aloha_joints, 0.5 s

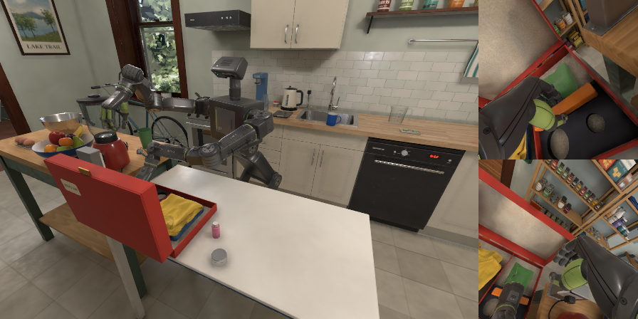R joints 99 19 -60 73 64 -89 33, 608 -68 1197, 9 4 -100, 96 27 10, 21, tips 15 29 124, 21 65 125, 4 65 125, -12 66 121, -28 68 109. L joints 72 -4 -85 65 34 -86 88, 573 -76 852, 1 0 -100, -96 -30 0, 21, tips 16 -28 125, 22 -64 126, 4 -64 125, -13 -63 122, -27 -61 109. Torso joints 400. Base. Camera 857 850 1469, -64 -62 -45, -70 71 1
[1.258, -0.076, -1.476, 1.132, 0.585, -1.498, 1.535, 0.22, 0.016, -0.028, 0.125, 0.022, -0.064, 0.126, 0.004, -0.064, 0.125, -0.013, -0.063, 0.122, -0.027, -0.061, 0.109, 1.735, 0.332, -1.041, 1.276, 1.109, -1.559, 0.576, 0.22, 0.015, 0.029, 0.124, 0.021, 0.065, 0.125, 0.004, 0.065, 0.125, -0.012, 0.066, 0.121, -0.028, 0.068, 0.109, 0.400, 0.000, 0.000, 0.000]

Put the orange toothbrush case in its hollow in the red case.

[1.253, -0.078, -1.477, 1.117, 0.581, -1.486, 1.530, 0.06, 0.015, -0.044, 0.120, 0.020, -0.053, 0.122, 0.005, -0.061, 0.124, -0.012, -0.060, 0.121, -0.027, -0.061, 0.109, 1.735, 0.332, -1.041, 1.276, 1.109, -1.559, 0.576, 0.23, 0.015, 0.029, 0.124, 0.021, 0.065, 0.125, 0.004, 0.066, 0.125, -0.012, 0.067, 0.122, -0.028, 0.069, 0.109, 0.400, 0.000, 0.000, 0.000]
